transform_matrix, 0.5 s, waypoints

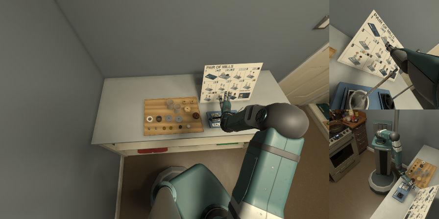R 526 419 123, 36 31 -88, 67 57 47, 29, tips 56 104 74, 26 144 97, 4 153 102. Base. Head 62 62. Camera -30 230 885, 22 42 -88, 88 -47 0
matrix: -0.650 0.669 0.359 0.526 0.760 0.574 0.306 0.419 -0.001 0.472 -0.882 0.123; gripper: 0.029; thumb: 0.056 0.104 0.074; index: 0.026 0.144 0.097; middle: 0.004 0.153 0.102
base: 0.000 0.000 0.000
head: 1.083 1.081

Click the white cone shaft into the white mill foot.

matrix: -0.656 0.669 0.351 0.521 0.755 0.578 0.310 0.422 0.004 0.468 -0.884 0.120; index: 0.026 0.143 0.097; middle: 0.005 0.153 0.102
base: 0.000 0.000 0.001
